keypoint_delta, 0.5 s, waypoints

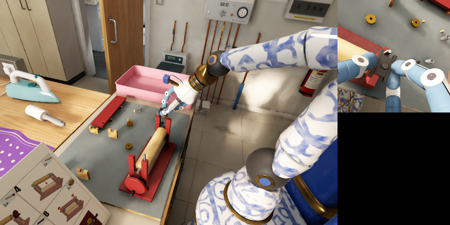R 24 414 581, -56 81 18, 33 2 94, 12, tips 0 -31 146, 6 2 147, -5 2 147. Base. Camera 621, 5 60 80, 100 -8 0

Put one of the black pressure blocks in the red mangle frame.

R500561500498500496501500505t500513496i482491488m517491488
